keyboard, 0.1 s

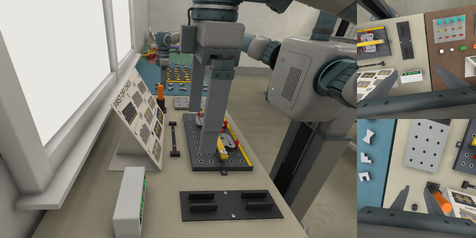R -68 382 1079, 1 100 0, 17 -1 -99, 50. L 50 171 297, 0 100 0, 7 0 -100, 128. Base. Camera 485, 3 49 87, 100 -6 0

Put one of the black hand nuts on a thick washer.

R> a23 s6 q1
